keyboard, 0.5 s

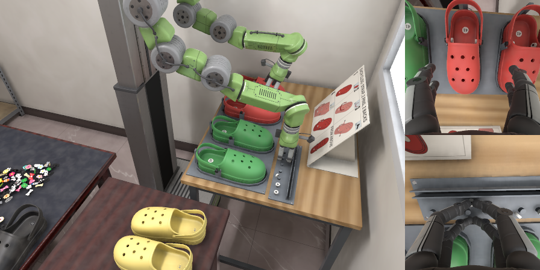R 310 878 853, 0 100 0, -33 -1 -94, 0, tips 18 -9 146, 18 7 146, -18 6 145, -18 -6 146. L 278 758 1170, -31 94 14, 32 -4 95, 126, tips 19 75 146, 18 -76 146, -18 -76 145, -18 76 145. Base. Camera 898, -2 66 75, 100 3 0

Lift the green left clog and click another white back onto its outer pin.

R> r8 s1 x1 thumb 0 -2 1 index 0 3 1 middle 0 3 2 ring 0 -2 1
